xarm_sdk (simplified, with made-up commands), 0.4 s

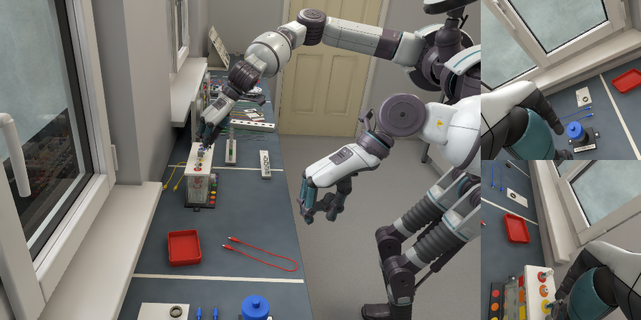R 857 133 213, 27 -12 -95, 54 84 5, 0, tips 21 43 153, 24 70 155, 9 55 84. L 525 626 307, 0 1 -100, -93 -38 0, 15, tips 22 -34 153, 23 -83 155, 9 -54 93. Base. Camera 643 1279 777, 8 -88 -48, -99 -11 4
right.set_servo_cartesian([857.0, 132.6, 213.2, 176.8, 17.1, 146.2])
right.set_gripper_position(0)
right.move_thumb(21.1, 43.3, 152.7)
right.move_index(24.4, 69.7, 155.1)
right.move_middle(8.9, 54.8, 83.6)
left.set_servo_cartesian([524.9, 626.2, 307.4, -179.8, 0.3, -67.8])
left.set_gripper_position(104)
left.move_thumb(21.5, -33.7, 153.1)
left.move_index(23.0, -82.9, 155.1)
left.move_middle(8.6, -54.3, 92.8)
base.move(0.0, 0.0, 0.0)

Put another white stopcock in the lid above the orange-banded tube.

right.set_servo_cartesian([881.7, 168.9, 212.4, 176.4, 17.4, 146.1])
right.set_gripper_position(4)
right.move_thumb(21.4, 47.8, 151.4)
right.move_index(25.3, 64.3, 153.8)
right.move_middle(8.9, 54.7, 83.4)
left.set_servo_cartesian([524.8, 625.8, 307.5, -179.7, 0.3, -67.8])
left.set_gripper_position(103)
left.move_thumb(21.2, -33.3, 153.1)
left.move_index(23.1, -83.0, 155.0)
left.move_middle(8.6, -54.2, 92.8)
base.move(-0.2, 0.0, 0.0)
